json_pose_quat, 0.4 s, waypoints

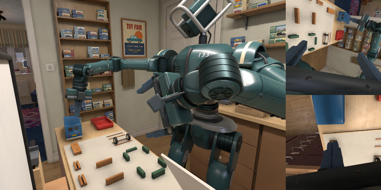R 544 -339 147, 19 -4 -98, -98 5 -19, 0. L 507 127 258, 1 -87 -49, -17 -49 86, 110. Base. Camera 773 432 390, -63 -75 -21, -76 64 -2
{"right": {"position": [0.544, -0.339, 0.147], "rotation": [0.053, -0.686, 0.721, -0.081], "gripper": 0.000}, "left": {"position": [0.507, 0.127, 0.258], "rotation": [0.502, 0.861, -0.070, 0.046], "gripper": 0.110}, "base": [0.000, 0.000, 0.000]}

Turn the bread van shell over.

{"right": {"position": [0.546, -0.347, 0.149], "rotation": [0.018, -0.677, 0.731, -0.090], "gripper": 0.040}}
